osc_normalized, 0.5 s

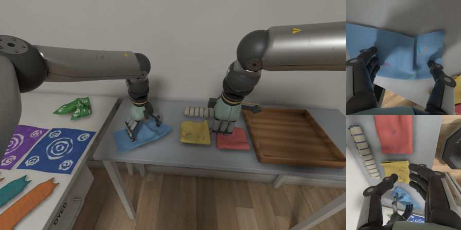R 581 -114 133, 26 5 -96, -97 2 -26, 24, tips 0 -21 145, 23 20 146, 0 20 146, -23 20 147. L 639 175 24, 1 1 -100, 59 -81 0, 112, tips 0 66 145, 23 -64 147, 0 -64 147, -23 -64 147. Base. Camera 140 8 550, 75 7 -66, 9 -100 0

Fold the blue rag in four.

[0.000, 0.000, 0.000, 0.000, 0.000, 0.000, 0.61, 0.000, 0.000, 0.000, 0.000, 0.000, 0.000, 0.000, 0.000, 0.000, 0.000, 0.000, 0.000, 0.004, -0.004, -0.029, 0.000, 0.000, 0.000, -0.78, 0.000, 0.000, 0.000, 0.000, 0.000, 0.000, 0.000, 0.000, 0.000, 0.000, 0.000, 0.000, 0.000, 0.000, 0.000]
